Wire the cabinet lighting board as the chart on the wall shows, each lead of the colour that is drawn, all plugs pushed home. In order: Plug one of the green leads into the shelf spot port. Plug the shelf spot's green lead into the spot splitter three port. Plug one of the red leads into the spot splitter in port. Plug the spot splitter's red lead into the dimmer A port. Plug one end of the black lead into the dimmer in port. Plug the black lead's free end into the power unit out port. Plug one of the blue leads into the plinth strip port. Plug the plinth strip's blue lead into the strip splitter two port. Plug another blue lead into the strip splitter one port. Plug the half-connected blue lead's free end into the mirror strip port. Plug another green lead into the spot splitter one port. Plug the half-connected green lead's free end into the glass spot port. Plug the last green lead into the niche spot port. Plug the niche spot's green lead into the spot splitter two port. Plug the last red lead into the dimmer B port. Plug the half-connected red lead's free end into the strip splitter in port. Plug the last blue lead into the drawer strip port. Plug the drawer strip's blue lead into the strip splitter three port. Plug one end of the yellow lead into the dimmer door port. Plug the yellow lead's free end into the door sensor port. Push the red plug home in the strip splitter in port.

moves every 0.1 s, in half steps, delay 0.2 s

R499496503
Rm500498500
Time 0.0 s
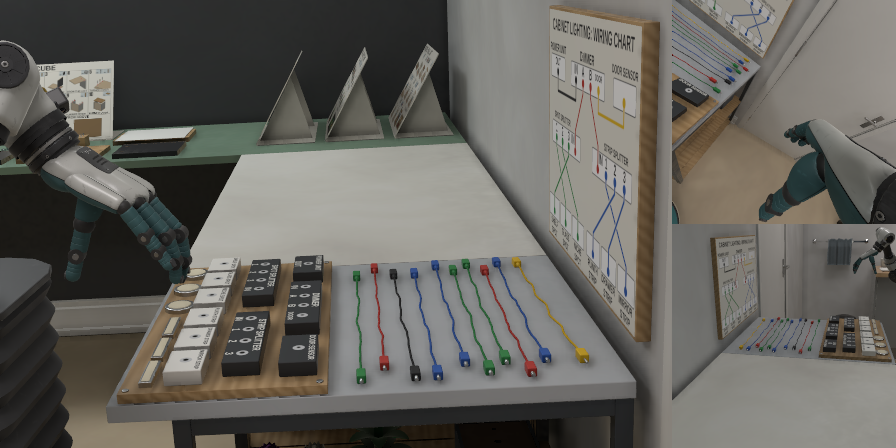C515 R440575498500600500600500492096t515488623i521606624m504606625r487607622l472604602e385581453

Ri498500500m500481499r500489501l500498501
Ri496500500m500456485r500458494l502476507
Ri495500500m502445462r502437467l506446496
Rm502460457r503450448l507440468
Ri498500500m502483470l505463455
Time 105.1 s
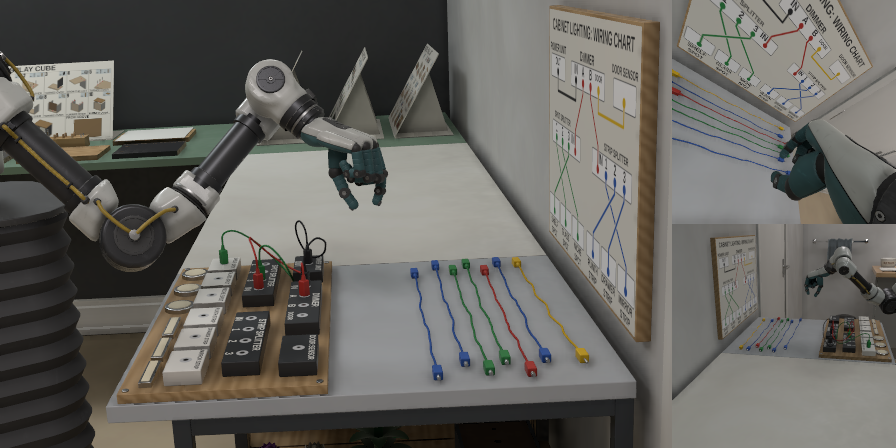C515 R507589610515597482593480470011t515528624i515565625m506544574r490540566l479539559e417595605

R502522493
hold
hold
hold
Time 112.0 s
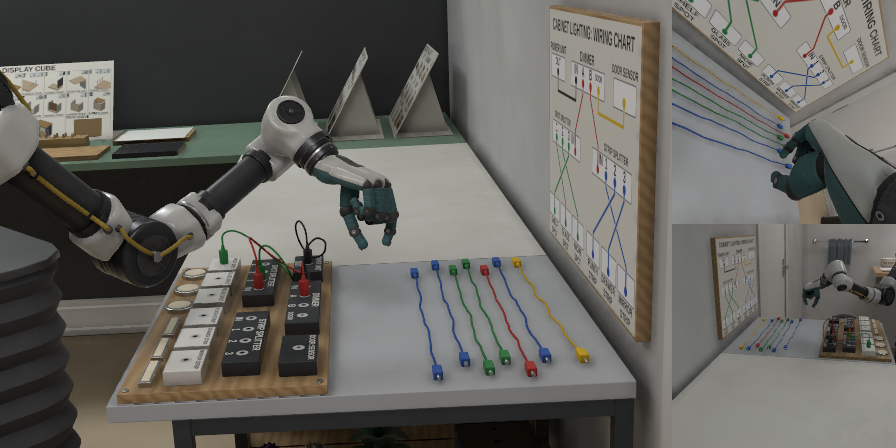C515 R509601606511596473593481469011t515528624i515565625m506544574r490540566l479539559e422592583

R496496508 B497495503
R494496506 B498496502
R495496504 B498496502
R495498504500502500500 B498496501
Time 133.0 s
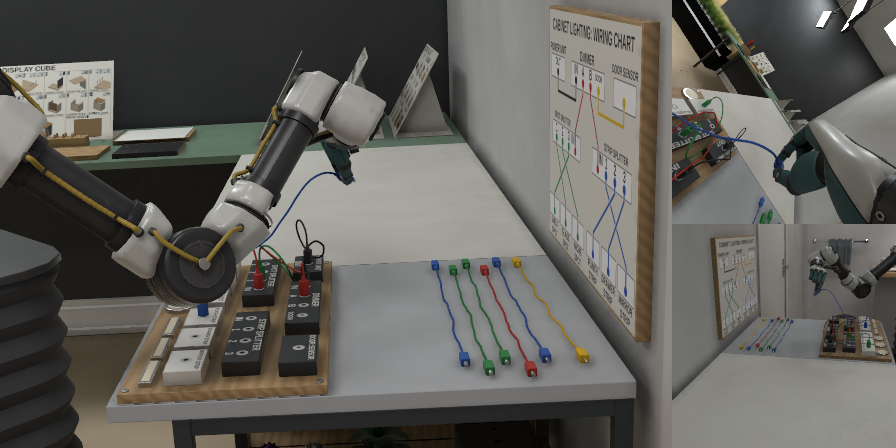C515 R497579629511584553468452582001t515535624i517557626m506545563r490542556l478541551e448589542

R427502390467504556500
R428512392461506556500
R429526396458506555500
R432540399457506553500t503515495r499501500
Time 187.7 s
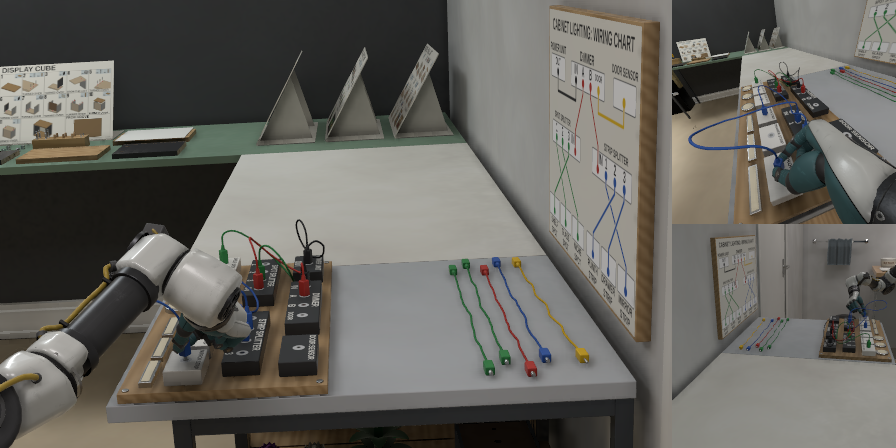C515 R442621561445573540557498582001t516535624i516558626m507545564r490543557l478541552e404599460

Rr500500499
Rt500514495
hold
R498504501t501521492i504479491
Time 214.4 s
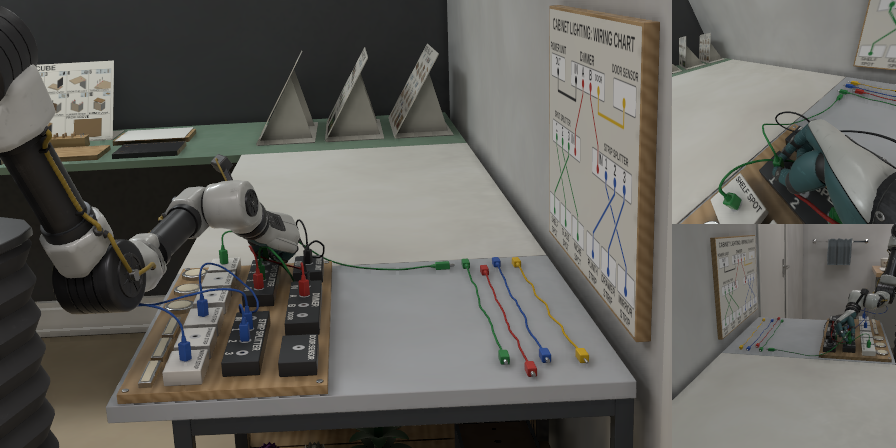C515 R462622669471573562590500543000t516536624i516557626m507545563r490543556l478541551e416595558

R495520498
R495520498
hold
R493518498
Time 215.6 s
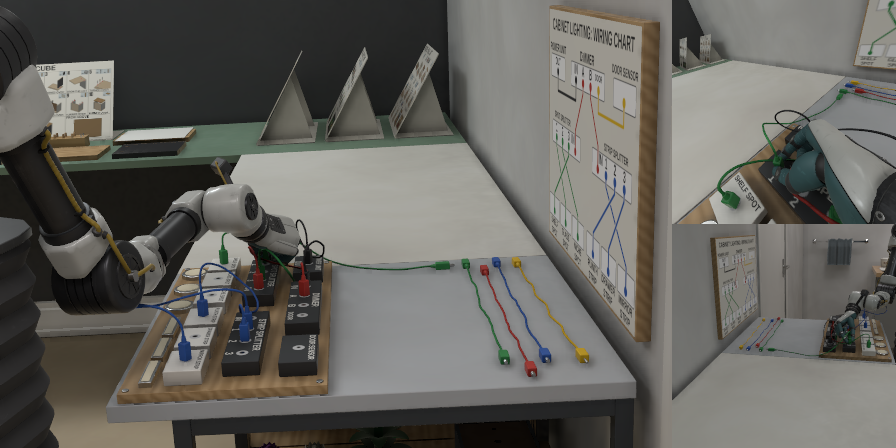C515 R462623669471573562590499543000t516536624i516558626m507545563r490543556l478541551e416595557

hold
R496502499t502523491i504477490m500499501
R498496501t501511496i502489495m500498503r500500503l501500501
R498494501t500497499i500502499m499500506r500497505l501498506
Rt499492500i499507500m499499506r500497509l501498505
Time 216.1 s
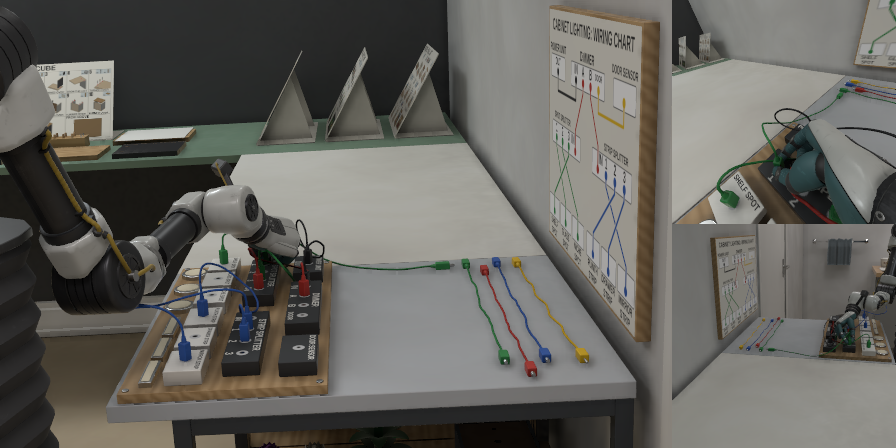C515 R462624669471573562590500543000t516536624i516558626m507545563r490543556l478541551e416595557

Rt499492500i498508500l500499503
Ri499507500m500500502r500500504l500500502
Rt500498500m500500502
R499492496i500501500m500500502
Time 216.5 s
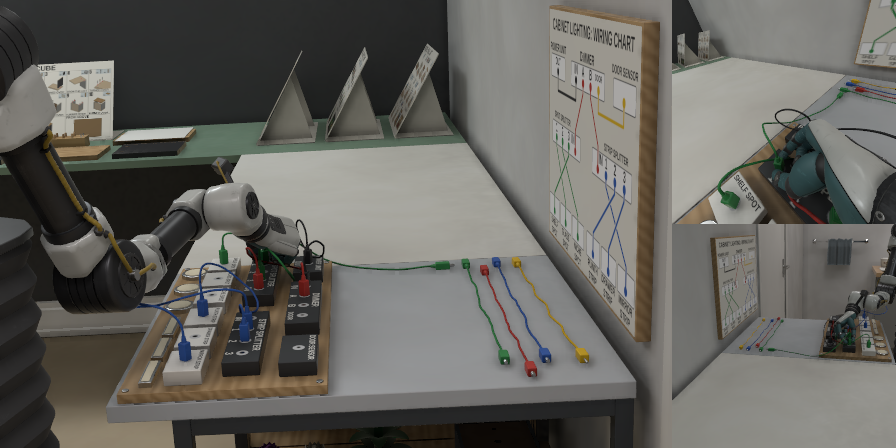C515 R462623669470573561590501543009t515530624i515563625m506543570r490540565l478539556e416595558

R504472486i500499500m500500502l500500502
R510446475501500497500m500500502
R515410476498494488500m500500502l501500501
R516384486495488474500m500500502l501500501
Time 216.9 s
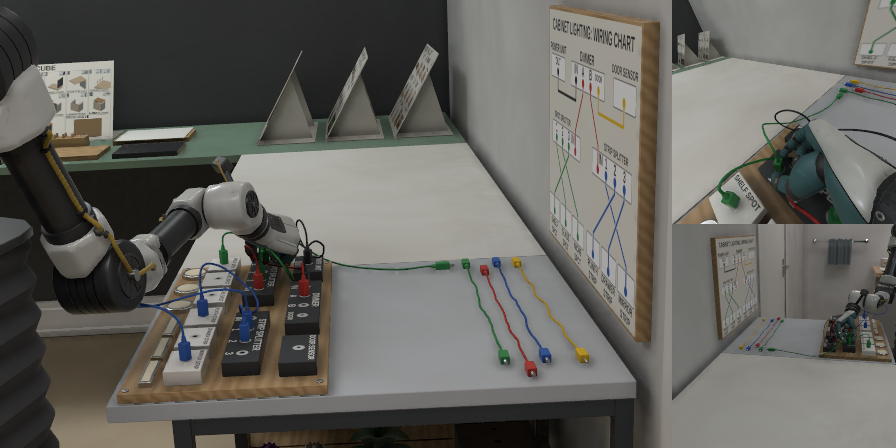C515 R462622668470573561590501543012t515528624i515566625m506543572r490540566l478539558e416595557

R523372505491482457500
R529376517489480445500
R542388528487478439500
R551404531482478438500
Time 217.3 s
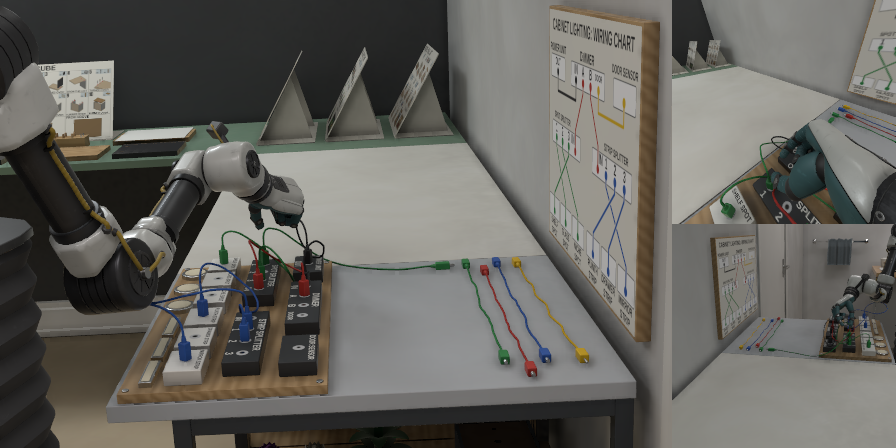C515 R466603665478579558587489549012t515528624i515566625m506543574r490540566l479539560e420594557

R568422537477480440500
R578444540471482442500
R587470541466480446500
R587492541464478451500
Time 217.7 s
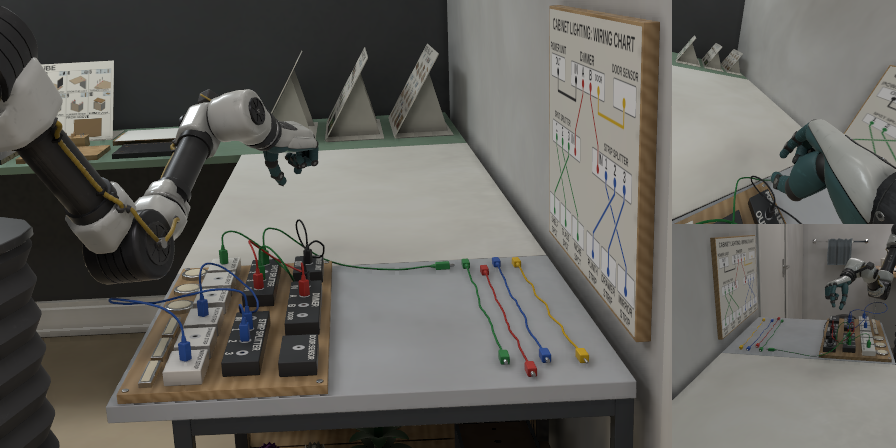C515 R477585671504589546569464563012t515528624i515566625m506543574r490540566l479539560e425586569

R584516538466478457500
R578534534471478459500
R564552526477480466500
R552560520481482471500
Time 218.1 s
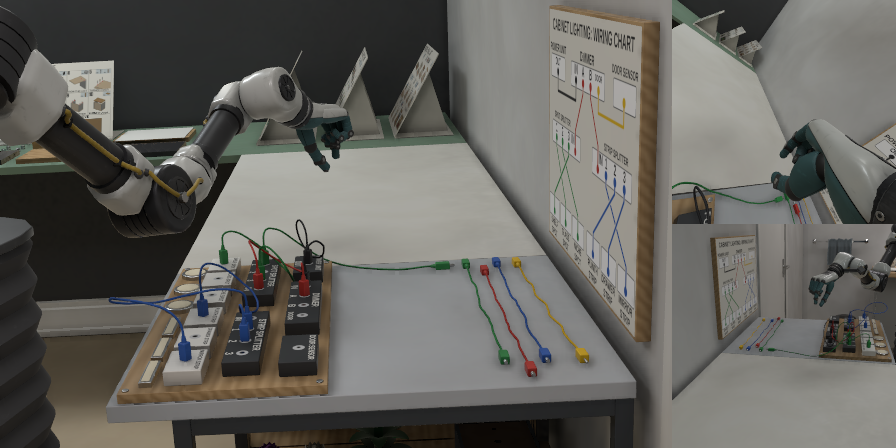C515 R495583679528592528546462580012t515528624i515566625m506543574r490540566l479539560e431574581

R535556515486486478500
R523544511492492484500
R510524505497496491500
hold
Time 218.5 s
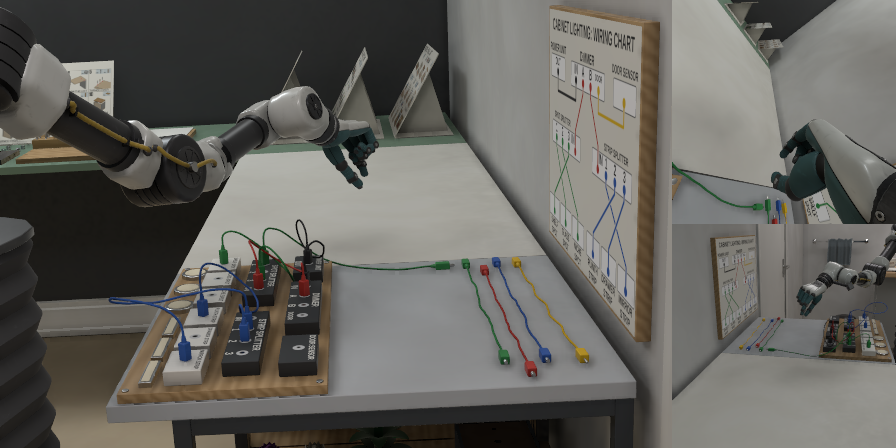C515 R507594683543588519529467590012t515528624i515566625m506543574r490540566l479539560e434565587

R497498499
hold
hold
hold
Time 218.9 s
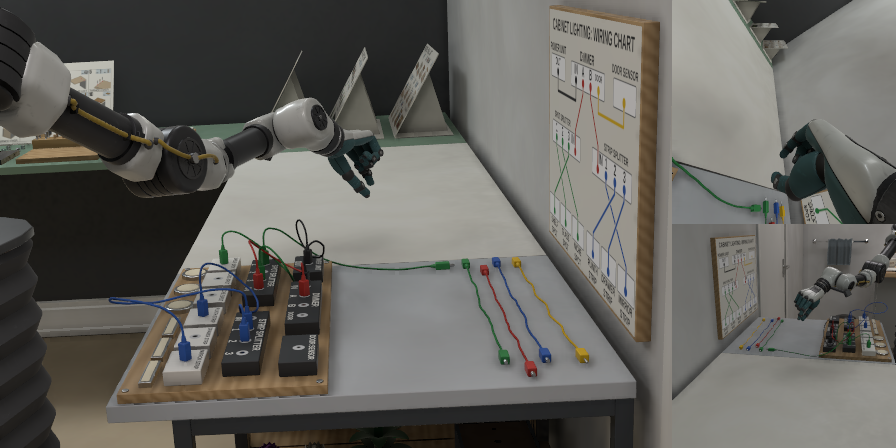C515 R509597684546587518526467591012t515528624i515566625m506543574r490540566l479539560e435563588

R498496494 B501500501
R502496487 B502500503
R508496476500502500500 B504499506
R513498466500504500500 B506499509
R518496455500506500500 B508499511
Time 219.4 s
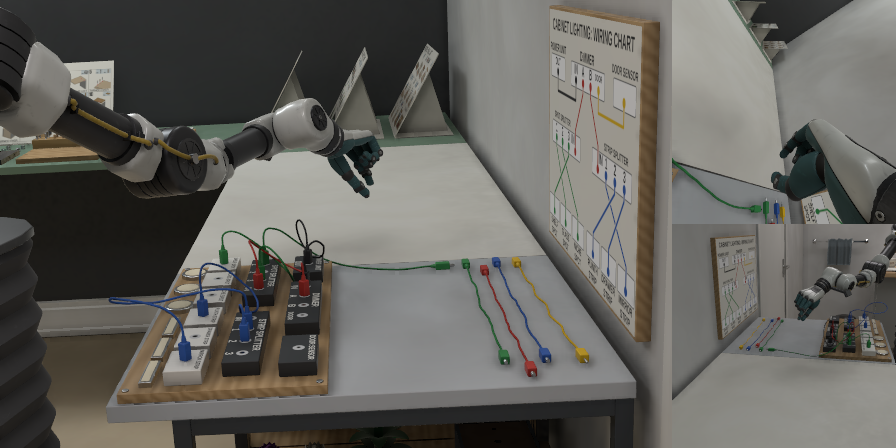C515 R509597684546587519525467591012t515528624i515566625m506543574r490540566l479539560e435564588

R519498446500506500500 B509499514
R522496437500508500500 B511499517
R526496429500508500500 B512499519
R531496421500510500500 B514498520
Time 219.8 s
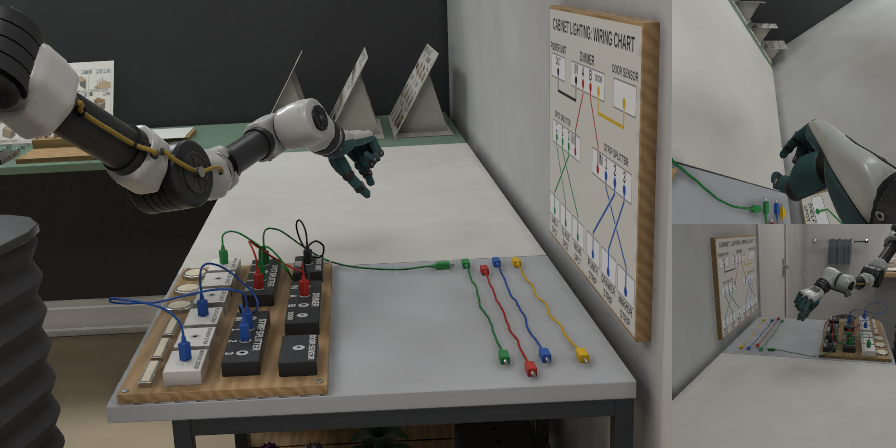C515 R509597684546587519526467591012t515528624i515566625m506543574r490540566l479539560e437570587

R534496416500510500500 B515498522
R535498413500510500500 B516498523
R534496411498510501500 B516499524
R533496408498510501500 B516499524
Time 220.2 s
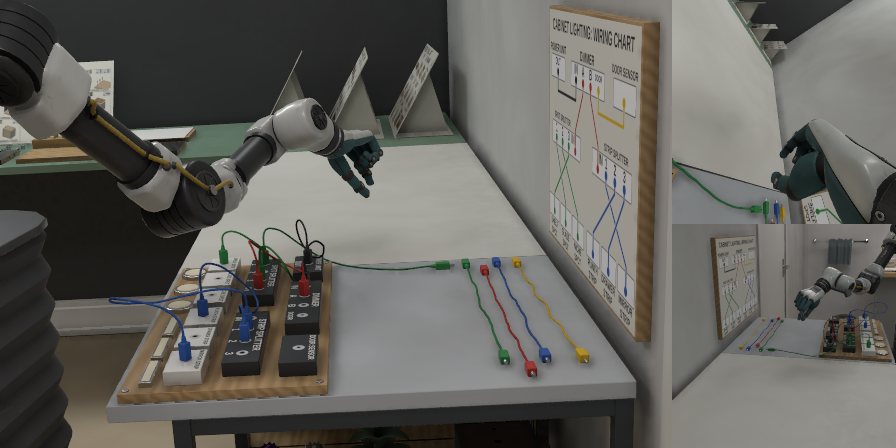C515 R509597684546587519526466591012t515528624i515566625m506543574r490540566l479539560e441577585

R534496410500510500500 B515498523
R534496411500510500500 B515498523
R536496415500510500500 B515498522
R532496423500510500500 B514499520
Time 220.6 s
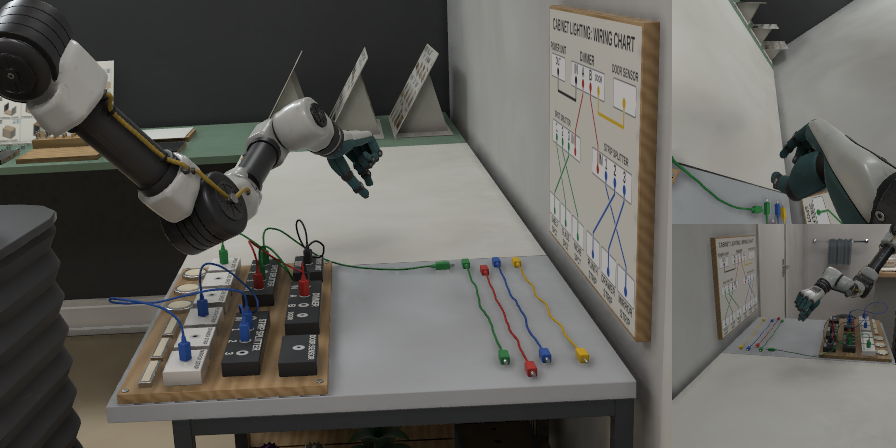C515 R508597684546587519525467591012t515528624i515566625m506543574r490540566l479539560e449581582

R526496429500510500500 B513499519
R523496434500508500500 B511499517
R519496445500506500500 B509499514
R517496453500504500500 B508499512
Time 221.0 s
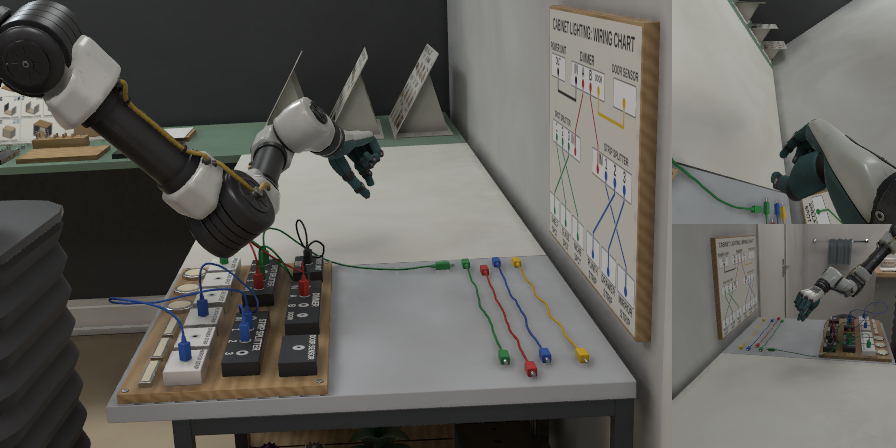C515 R509597684546587519526466591012t515528624i515566625m506543574r490540566l479539560e458580578

R513494464500504500500 B506499509
R509496478 B504499506
hold
R498496494
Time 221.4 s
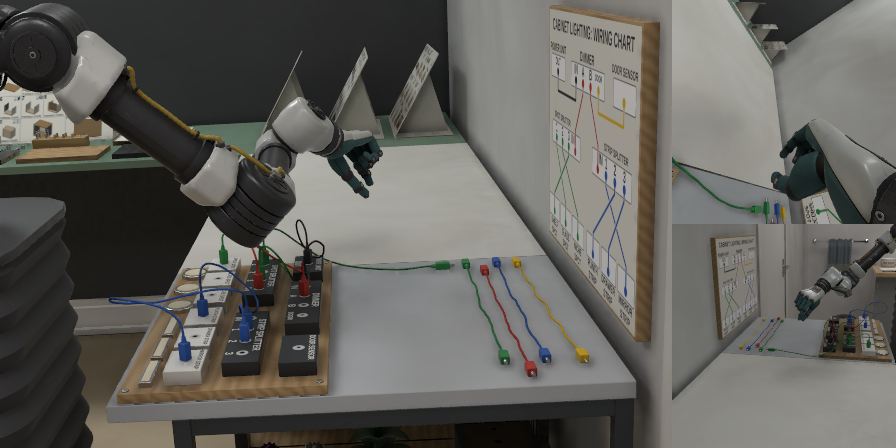C515 R509597684546587519526466591012t515528624i515566625m506543574r490540566l479539560e466576575

hold
hold
hold
hold
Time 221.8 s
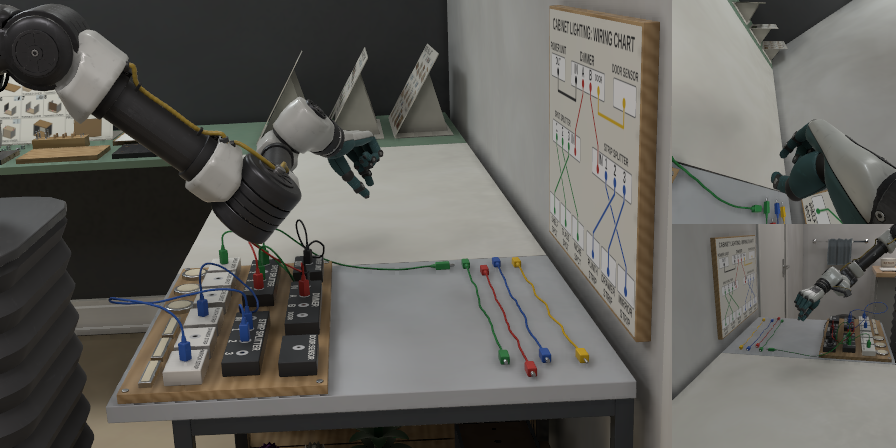C515 R509597684546587519526466591012t515528624i515566625m506543574r490540566l479539560e467575574

R520510495493498492500
R543524489485496482500
R566536483474492469500
R574538480467490461500
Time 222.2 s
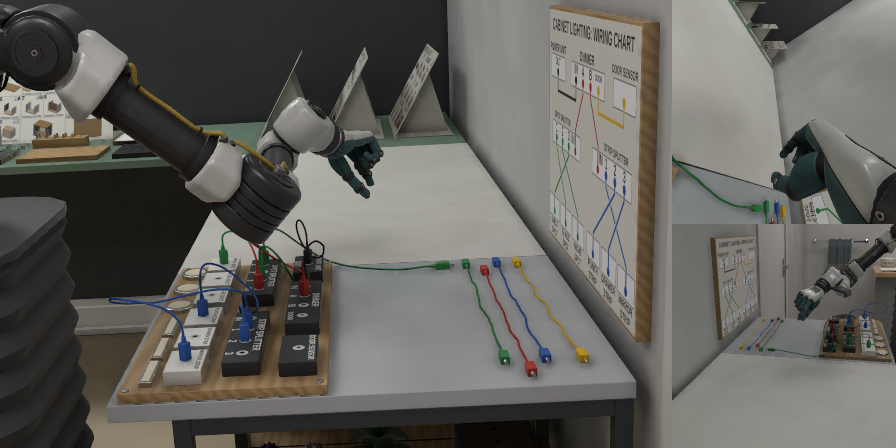C515 R510597683547586518525467591012t515528624i515566625m506543574r490540566l479539560e467575574

R562550482463486462500
R542566487463484467500
R527574493465484474500
R517572494472486480500
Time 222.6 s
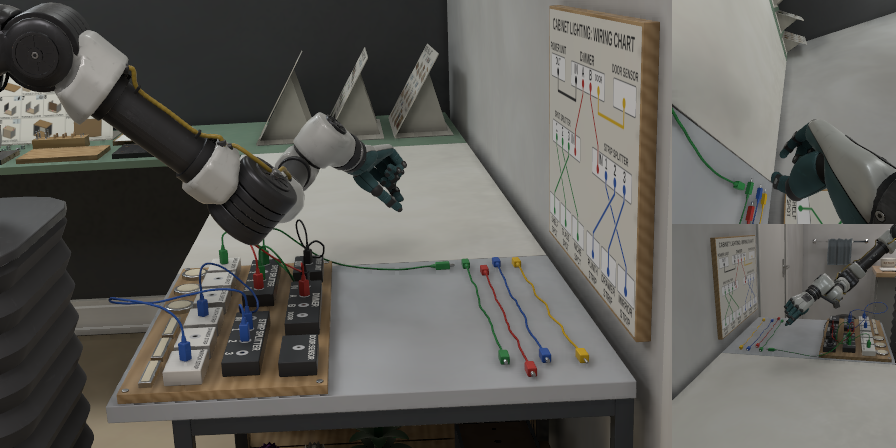C515 R523605680564576506513482597012t515528624i515566625m506543574r490540566l479539560e465576578

R509562497483490489500
R503550497
R499528498
hold
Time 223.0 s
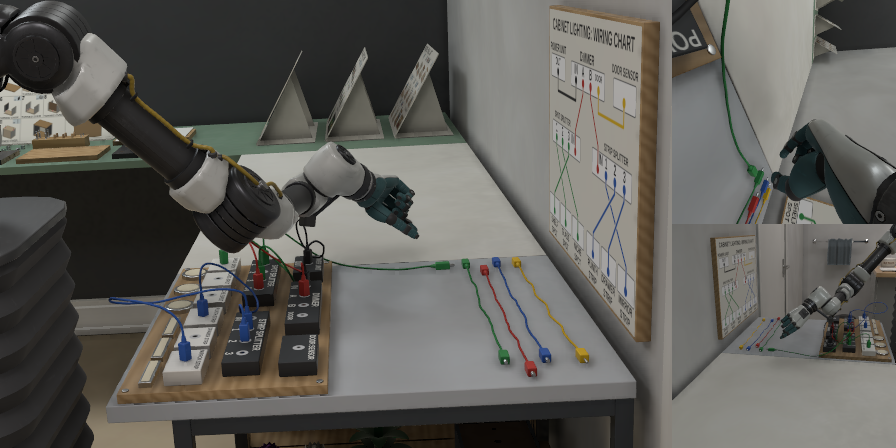C515 R528619678574568498503500600012t515528624i515566625m506543574r490540566l479539560e459581583

hold
hold
hold
R518508496499500498500
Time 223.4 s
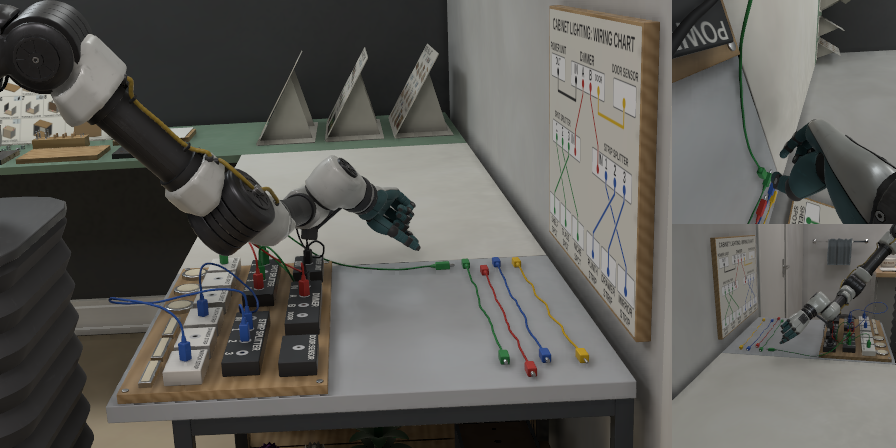C515 R528623678574567498502500600012t515528624i515566625m506543574r490540566l479539560e457582584

R538520495
R551532495
R547536496
R530536496
R514532497
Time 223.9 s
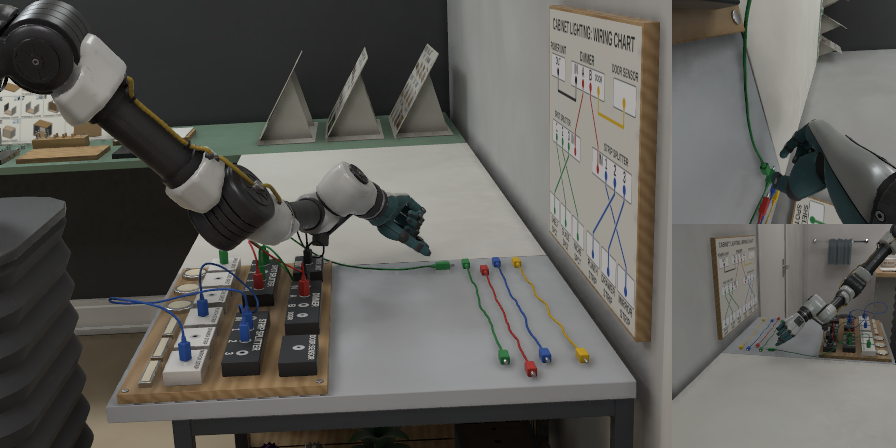C515 R535627678574567498502500600012t515528624i515566625m506543574r490540566l479539560e457580588

R504518499
Rt500504500i500496500
hold
Rt500504500
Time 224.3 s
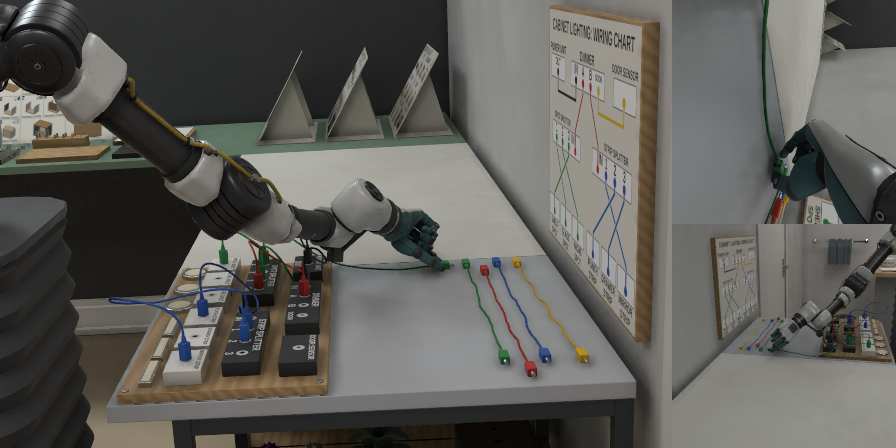C515 R539634678574567498502500600012t515528624i515565625m506543574r490540566l479539560e455579595

Rt500503500i500495500
Rt500503500
Rt500503500i500495500
Rt500503501i501494500
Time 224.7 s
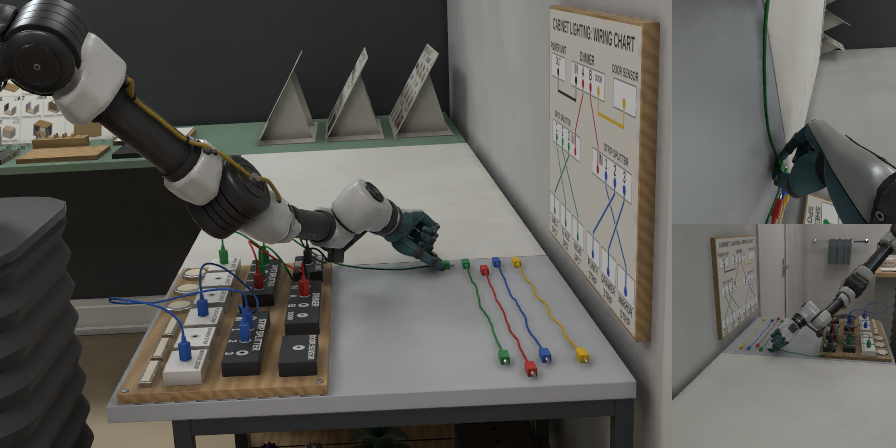C515 R539634678575567498502500600006t515532624i515563625m506543574r490540566l479539560e455579595

Rt500504500i501493499
Rt501502499i501495498
Rt501507497i502491496m500500498r500500498l500500498
Rt501513496i502486495m500500497r500500497
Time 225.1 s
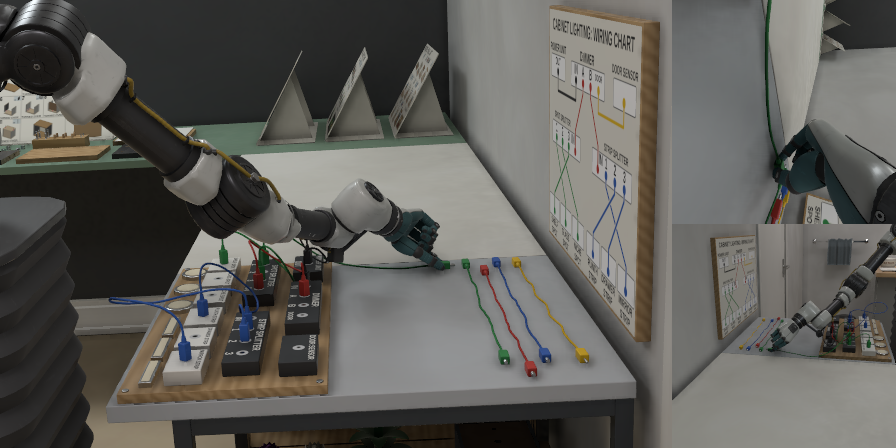C515 R539634678575567498502500600002t515534625i515559627m506543574r490540566l479539560e455579595

Rt501514495i502486495m500500497r500500497l501500497
R497496497m500500497r500500497
R492482496m500500497r500500497l501501498
R488462496m500500497r500500497l500500498
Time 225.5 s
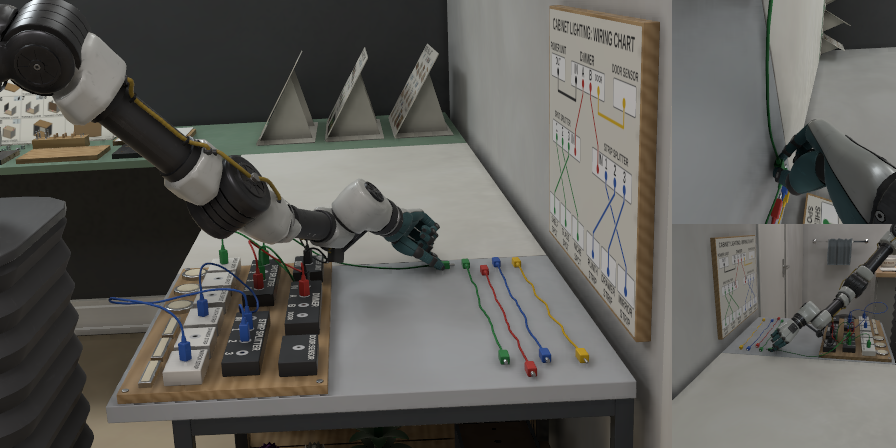C515 R539634678575567498502500600001t515535624i516558625m506544572r490540563l479539557e455579595

R484432497503500503500t502511497i502488496m500500497r500500497l500500498
R480408497508502506500t501506498i501492498m500500497l500500498
R473388495514506510500t501505498i501494498m500500497r500501498l500501498
R468374492519512512500t501507498i501493498m500500497l500501498
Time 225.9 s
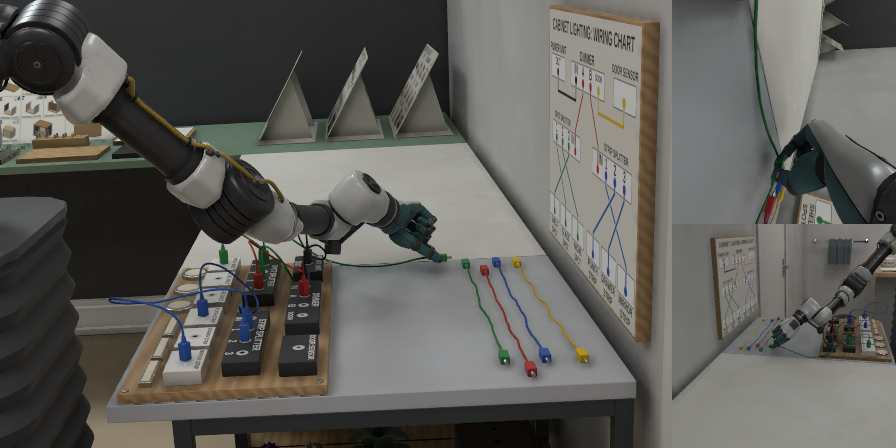C515 R538628677574567498502500600001t515535624i516558625m506544568r490540560l479540555e457579590

R466366493524518515500t501509497i501491497r500501498
R462362494526522514500t502511497i502490497m500501498r500501498l500501499
R449372493528526513500t502512496i502489496l500501499
R428384489527530511500t502514496i502487496r500501499
